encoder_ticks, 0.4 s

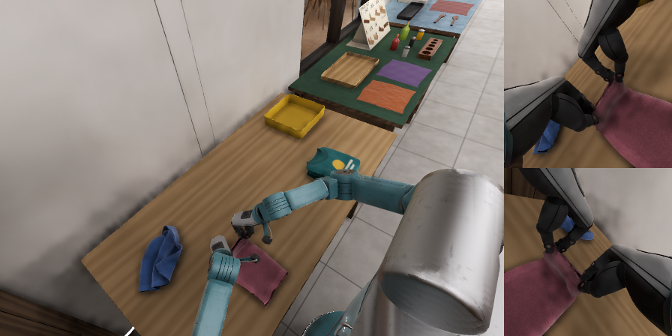R joints 66 17 -63 101 32 -82 53, 536 3 901, 0 9 -100, 96 29 2, 0, tips 15 37 125, 20 50 125, 4 50 125. L joints 72 38 -71 109 47 -67 47, 536 93 900, 0 -8 -100, -91 40 -3, 0, tips 16 -34 125, 21 -49 125, 4 -46 124. Torso joints 268. Base. Camera 215 276 1719, 45 -49 -75, -79 -61 -7
2797,2243,1327,3198,2413,1116,2655,0,15,37,125,20,50,125,4,50,125,2870,2483,1241,3285,2578,1289,2579,0,16,-34,125,21,-49,125,4,-46,124,268,0,0,2048

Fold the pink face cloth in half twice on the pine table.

2779,2252,1320,3280,2395,1062,2697,0,18,67,111,19,30,115,5,42,120,2862,2520,1233,3381,2559,1258,2634,0,18,-65,111,18,-28,115,5,-39,120,267,0,0,2048
